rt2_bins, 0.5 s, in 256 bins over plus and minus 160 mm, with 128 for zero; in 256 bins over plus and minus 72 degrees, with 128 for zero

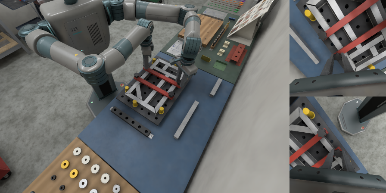R 386 227 104, 0 0 -100, -89 46 0, 30. L 624 303 104, 0 0 -100, -99 14 0, 30. Base. Camera 913 -157 755, -44 30 -85, 60 80 -2

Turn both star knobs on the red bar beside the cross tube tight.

0 128 128 128 128 128 25 219 128 128 128 128 128 26 219 128 128 128
